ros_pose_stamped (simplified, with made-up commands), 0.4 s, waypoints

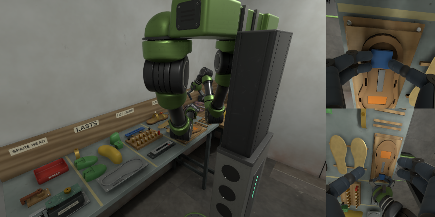R 428 -478 1071, 0 0 -100, -97 -24 0, 56, tips 0 -37 135, 12 37 136, -12 36 136. L 390 -285 856, 0 0 -100, 100 0 0, 25, tips 0 21 128, 12 -22 131, -12 -22 131. Base. Camera -261 584 1504, 66 -66 -37, -71 -70 -2
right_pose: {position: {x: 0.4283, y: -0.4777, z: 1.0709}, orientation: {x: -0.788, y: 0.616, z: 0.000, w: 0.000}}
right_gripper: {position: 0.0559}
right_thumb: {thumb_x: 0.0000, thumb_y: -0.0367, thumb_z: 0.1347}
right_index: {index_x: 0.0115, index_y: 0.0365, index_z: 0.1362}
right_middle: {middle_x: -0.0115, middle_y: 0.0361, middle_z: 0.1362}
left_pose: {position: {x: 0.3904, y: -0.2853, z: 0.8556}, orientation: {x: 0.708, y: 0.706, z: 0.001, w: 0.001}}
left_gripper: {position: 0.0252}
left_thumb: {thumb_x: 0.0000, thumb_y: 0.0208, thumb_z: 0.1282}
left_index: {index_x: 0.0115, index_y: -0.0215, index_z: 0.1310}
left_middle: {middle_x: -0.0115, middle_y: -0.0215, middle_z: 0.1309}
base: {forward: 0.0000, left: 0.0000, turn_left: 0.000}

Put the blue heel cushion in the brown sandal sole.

right_pose: {position: {x: 0.4284, y: -0.4776, z: 1.0709}, orientation: {x: -0.788, y: 0.616, z: 0.000, w: 0.000}}
right_gripper: {position: 0.0558}
right_thumb: {thumb_x: 0.0000, thumb_y: -0.0368, thumb_z: 0.1346}
right_index: {index_x: 0.0115, index_y: 0.0362, index_z: 0.1362}
right_middle: {middle_x: -0.0115, middle_y: 0.0364, middle_z: 0.1362}
left_pose: {position: {x: 0.3914, y: -0.2865, z: 0.8518}, orientation: {x: 0.705, y: 0.710, z: 0.001, w: 0.001}}
left_gripper: {position: 0.0104}
left_thumb: {thumb_x: 0.0000, thumb_y: 0.0174, thumb_z: 0.1267}
left_index: {index_x: 0.0115, index_y: -0.0189, index_z: 0.1302}
left_middle: {middle_x: -0.0115, middle_y: -0.0189, middle_z: 0.1301}
